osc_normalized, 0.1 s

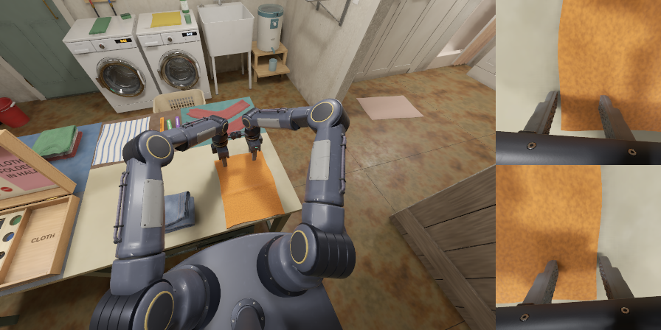R 569 -197 840, -5 0 -100, 100 0 -5, 50. L 573 -51 839, -5 0 -100, -100 0 5, 50. Base. Head -16 56. Camera 43 -21 1556, 54 -16 -83, -28 -96 0

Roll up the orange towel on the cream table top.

[0.000, 0.000, 0.000, 0.000, 0.000, 0.000, 0.09, -0.004, -0.002, 0.000, -0.011, 0.007, 0.013, 0.09, 0.000, 0.000, 0.000, 0.000, 0.000]
